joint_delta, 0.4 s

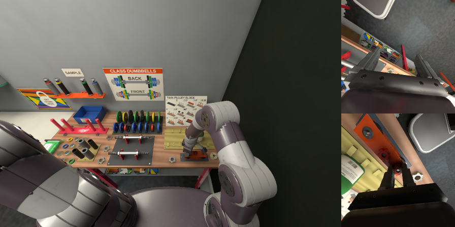R joints -13 18 38 104 0 20 -50, 378 -116 824, 0 0 -100, -89 45 0, 24. L joints 64 0 27 131 0 23 -39, 166 402 903, 0 -1 -100, -42 91 0, 94. Torso joints 655. Base. Camera 23 1 1535, 71 0 -70, 0 -100 0

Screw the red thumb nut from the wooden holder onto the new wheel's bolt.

R502502499501511497963476 B500500500
